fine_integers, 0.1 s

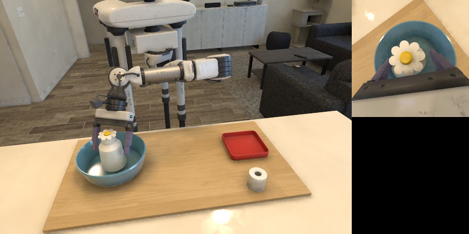R 657 -320 1002, 46 -35 -82, -61 -79 0, 98. Camera 1258 -332 1450, -79 31 -52, 39 92 -4
65725,-32018,100189,26716,-9040,8498,9819

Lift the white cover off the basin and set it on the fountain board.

65720,-31965,100162,26705,-9032,8503,6019
